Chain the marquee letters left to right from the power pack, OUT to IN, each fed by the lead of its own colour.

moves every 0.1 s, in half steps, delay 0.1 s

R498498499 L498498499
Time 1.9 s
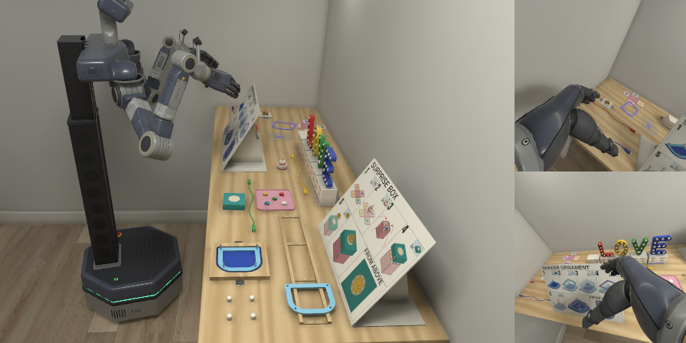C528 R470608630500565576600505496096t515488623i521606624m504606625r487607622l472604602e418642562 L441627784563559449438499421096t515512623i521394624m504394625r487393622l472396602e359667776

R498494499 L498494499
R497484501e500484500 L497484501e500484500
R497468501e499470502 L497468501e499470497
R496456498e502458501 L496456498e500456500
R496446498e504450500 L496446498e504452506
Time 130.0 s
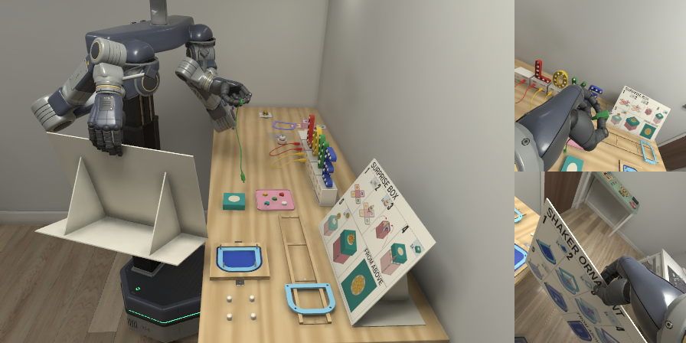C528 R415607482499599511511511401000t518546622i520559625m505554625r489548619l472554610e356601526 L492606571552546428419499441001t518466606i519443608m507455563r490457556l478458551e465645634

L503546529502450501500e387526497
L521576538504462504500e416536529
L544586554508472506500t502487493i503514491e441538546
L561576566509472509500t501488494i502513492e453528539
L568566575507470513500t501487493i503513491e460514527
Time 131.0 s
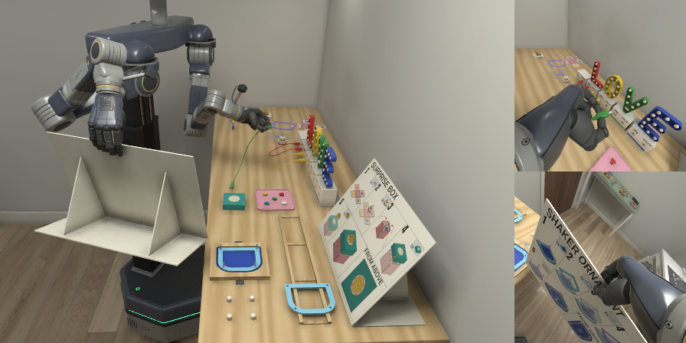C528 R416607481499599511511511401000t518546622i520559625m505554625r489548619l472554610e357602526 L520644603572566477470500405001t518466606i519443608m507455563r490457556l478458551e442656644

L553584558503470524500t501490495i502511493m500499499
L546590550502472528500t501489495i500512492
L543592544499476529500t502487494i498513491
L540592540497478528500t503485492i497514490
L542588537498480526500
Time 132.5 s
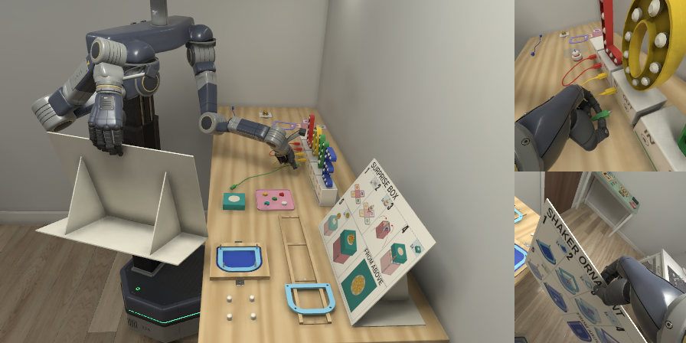C528 R416607482499599511511511401000t518546622i520559625m505554625r489548619l472554610e356602526 L548690623545589498506495400002t519466607i519444608m507454562r490457556l478458551e460650638

hold
hold
hold
L498500504
hold
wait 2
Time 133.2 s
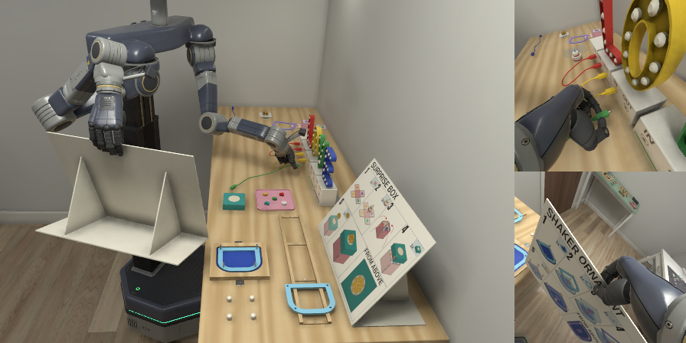C528 R416607482499599511511511401000t518546622i520559625m505554625r489548619l472554610e356602526 L548690623545589498506495400002t519466607i518444608m507454562r490457556l478458551e460650638

L510500503500502500500
L519500503500506500500
L521500504500508500500
L519498503498506499500
L516498504e509490491
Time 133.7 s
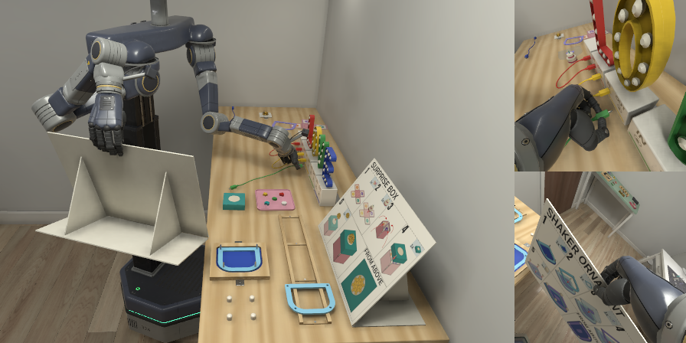C528 R416607482499599511511511401000t518546622i520559625m505554625r489548619l472554610e356602526 L552690623545589496501495400002t519466607i518444608m507454562r490457556l478458551e462649638

L514498503
L510498503500502500500
L507498504
L505500503
L505498503
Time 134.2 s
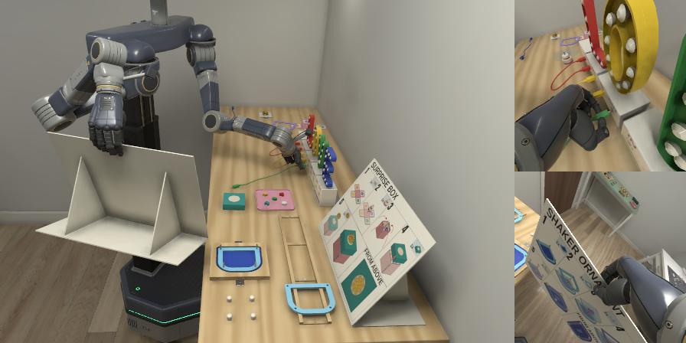C528 R416607482499599511511511401000t518546622i520559625m505554625r489548619l472554610e356601526 L555690623545589496500495400002t519466607i518444608m507454562r490457556l478458551e464648637

L505498503
L505496503t500492496i502508495m500501501
L507496504t500491495i502509494
Lt500489494i502511493
Lt501488493i502512492
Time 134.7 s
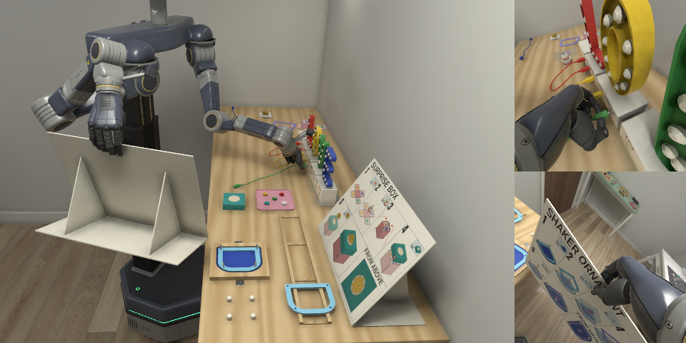C528 R415607482499599511511511401000t518546622i520559625m505554625r489548619l472554610e356601526 L556690623545589496500495400002t517466606i518443608m507455563r490457556l478458551e465647636

L504498502t502486492i503514491
Lt502485492i503515490
hold
Lt503485492
hold
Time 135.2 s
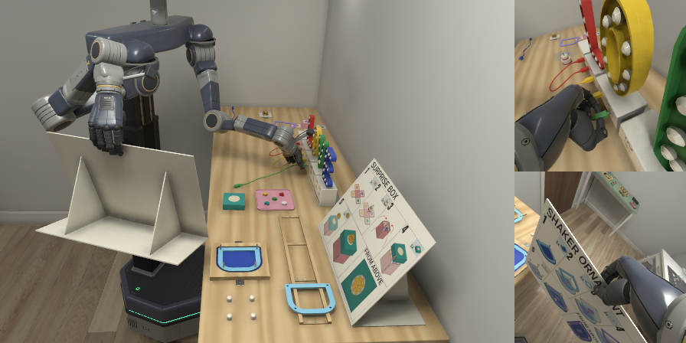C528 R416607482499599511511511401000t518546622i520559625m505554625r489548619l472554610e356601526 L556690623545589496501495400001t516466606i518443608m507455563r490457556l478458551e465647636

Lt504482490i504518488
L504498502t505479487i505521485
L504498500t505478486i505521484
L507498499
L511498501
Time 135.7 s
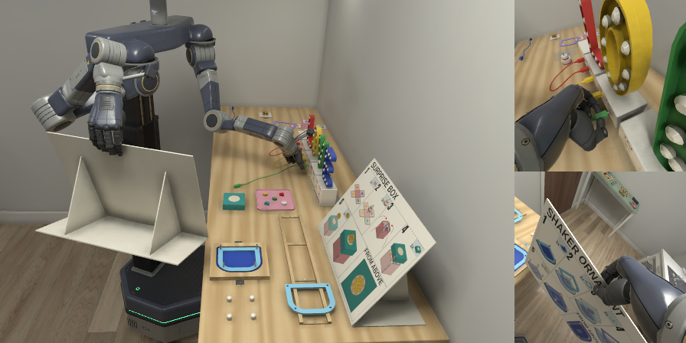C528 R415607482499599511511511401000t518546622i520559625m505554625r489548619l472554610e356601526 L556690623545589496501495400001t517466606i518443608m507455563r490457556l478458551e466647636

L513498502
L513496502
L515496501
L515496501
L518496500
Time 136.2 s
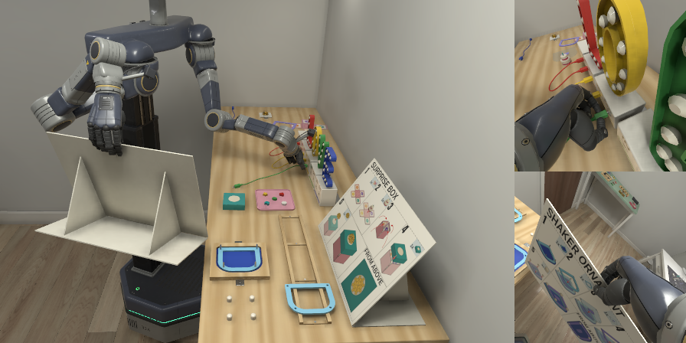C528 R415607482499599511511511401000t518546622i520559625m505554625r489548619l472554610e357601526 L558690623545589496501495400001t517466606i518443608m507455563r490457556l478458551e467646636

L513496500
L512494499
hold
hold
hold
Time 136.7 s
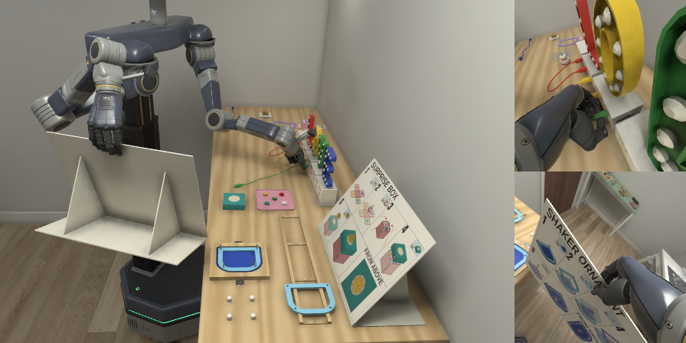C528 R415607482499599511511511401000t518546622i520559625m505554625r489548619l472554610e357601526 L558690623545589496501495400001t517465606i518443608m507455563r490457556l478458551e467646636

L509496500498500499500t502488493i502512493
L506496501t501500500i500501500
L504498502500500500500t500502500i498499500
L501498503t500503501i495498499
Lt500505501i498497499
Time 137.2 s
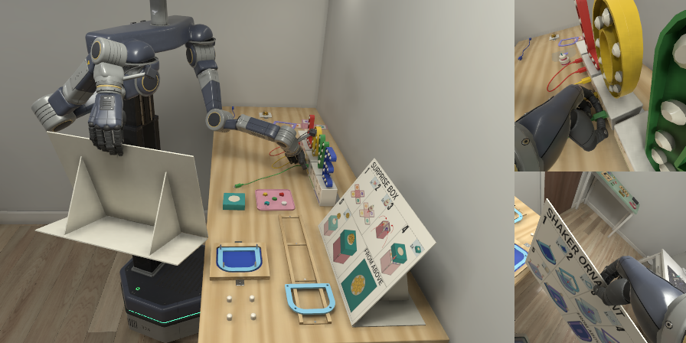C528 R416607482499599511511511401000t518546622i520559625m505554625r489548619l472554610e357601526 L559690623545589496501495400004t517467606i519441608m507455563r490457556l478458551e468646636

Lt500503500i499497500
Lt500500499i499497500m500501503r500502502l500501502
Li500498500m500501507r500501504l500501503
Lm500501507r500503504l501502506
Lm500500506r500501506
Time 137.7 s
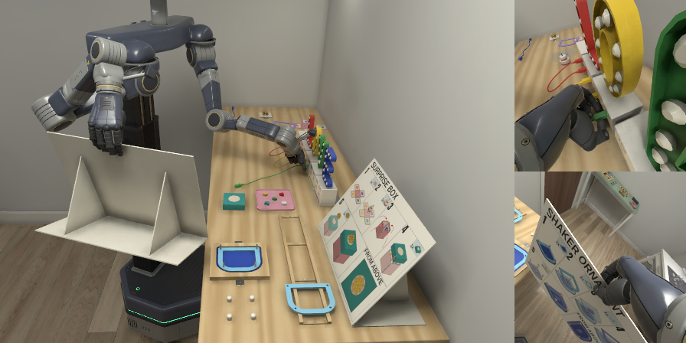C528 R416607482499599511511511401000t518546622i520559625m505554625r489548619l472554610e356601526 L558690623545589496501495400007t517469606i518438608m507457569r490459559l478459554e467646636

L495492502t501502500i500497500m500500504r500500504l500500503
L487480503r500500504l500500502
L476464503499510502500m499500502
L464450504500528500500r500500502
L458452503500546500500i500501500m500500501l501500501
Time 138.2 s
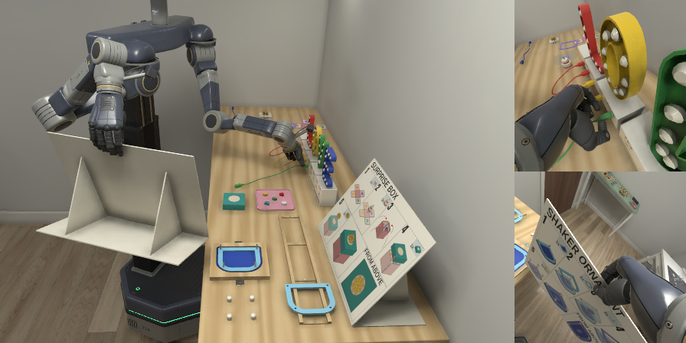C528 R416607482499599511511511401000t518546622i520559625m505554625r489548619l472554610e356601526 L553683623544590492491495400010t518471606i518435608m506457574r490460565l478460558e461650638

L460462504500560500500r500500501
L461474507500566500500l500501501
L461482507501568498500l500501501
L459486506501570498500
L457488505501570498500
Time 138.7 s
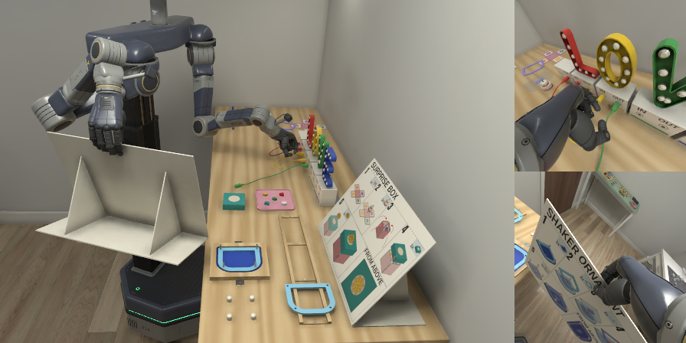C528 R416607482499599511511511401000t518546622i520559625m505554625r489548619l472554610e356601526 L542676623531590468435496424010t518471606i518436608m506457574r490460566l478461560e448662659

L454492506500568500500
L454494506500568500500
L454496506501568498500
L455498504501570498500
L455500504500570500500
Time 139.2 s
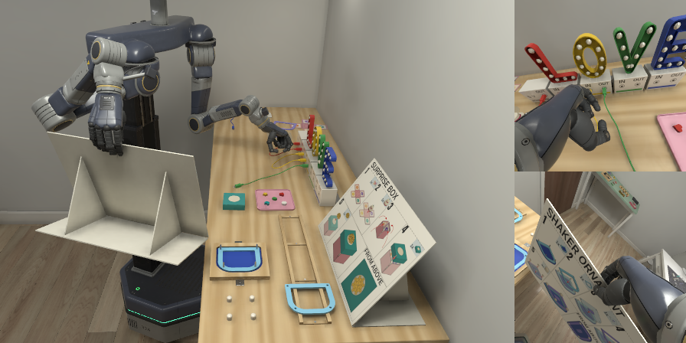C528 R416607482499599511511511401000t518546622i520559625m505554625r489548619l472554610e356601526 L529675623507590457402498479010t518471606i518436608m506457574r490460566l478461560e441664680

L455500504500568500500
L455500504498568499500
L456502502498570499500
L456504502500570500500
L454504502500570500500
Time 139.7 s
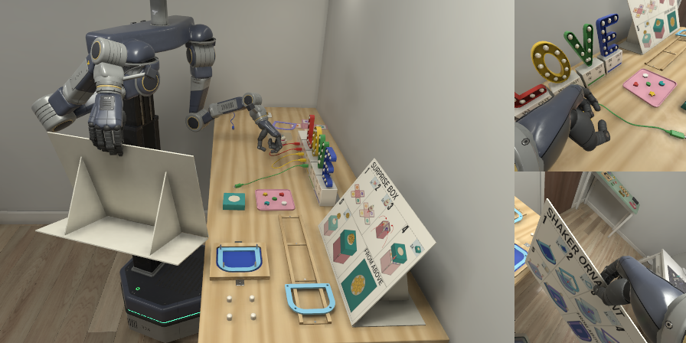C528 R416607482499599511511511401000t518546622i520559625m505554625r489548619l472554610e357601526 L516675623480590461410498543010t518471606i518436608m506457574r490460566l478461560e439664682

L454504502498570499500
L454506502498570499500
L453506503498570499500
L453508503498570499500e530496450
L454508502500568500500
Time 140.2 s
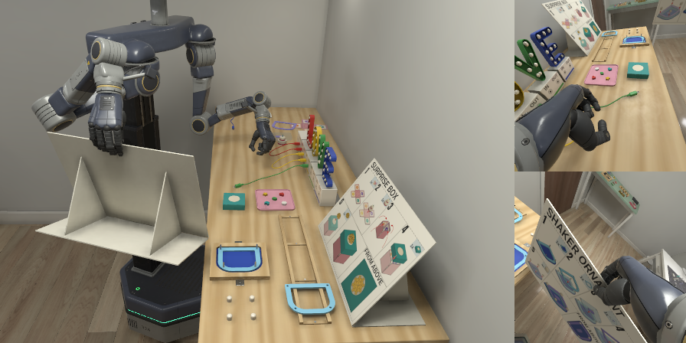C528 R416607482499599511511511401000t518546622i520559625m505554625r489548619l472554610e356601526 L503677624461590480455500589010t518471606i518436608m506457574r490460566l478461560e445664672

L457508501500562500500
L465508503500550500500
L472508502500534500500
L481504502500518500500
L492500503500508500500
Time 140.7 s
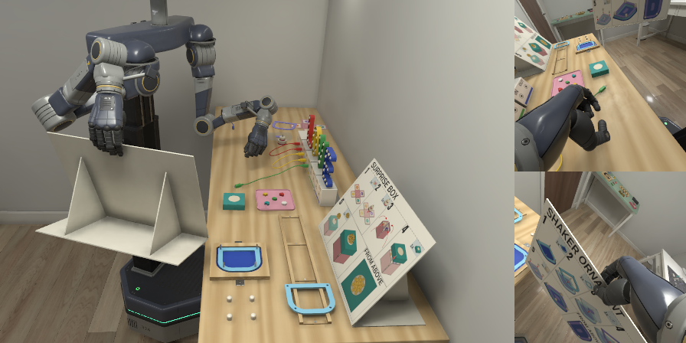C528 R416607482499599511511511401000t518546622i520559625m505554625r489548619l472554610e356601526 L494679624457590497493500600010t518471606i518436608m506457574r490460566l478461560e449663667

hold
hold
hold
hold
hold
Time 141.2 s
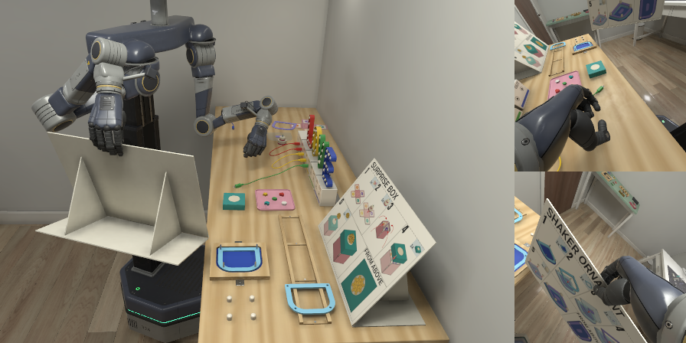C528 R416607482499599511511511401000t518546622i520559625m505554625r489548619l472554610e356601526 L494679625457590497494500600010t518471606i518436608m506457574r490460566l478461560e449663666

hold
hold
B501497503
B502490511
B505479522
B508468534
